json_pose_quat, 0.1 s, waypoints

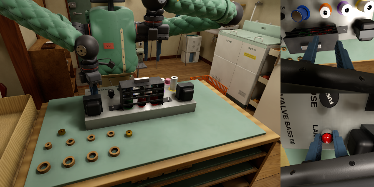R 649 -159 82, 0 0 -100, 96 28 0, 24. L 687 79 244, 0 0 -100, 32 95 0, 35. Base. Camera 1303 -129 470, -83 22 -51, 25 97 0
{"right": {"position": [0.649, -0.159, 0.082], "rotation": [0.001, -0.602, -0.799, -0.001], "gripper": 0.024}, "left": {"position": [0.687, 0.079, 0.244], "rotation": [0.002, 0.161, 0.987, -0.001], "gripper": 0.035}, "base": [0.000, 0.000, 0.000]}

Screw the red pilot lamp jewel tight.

{"right": {"position": [0.648, -0.158, 0.081], "rotation": [-0.001, -0.681, -0.733, -0.002], "gripper": 0.017}, "left": {"rotation": [0.002, 0.162, 0.987, 0.000]}}
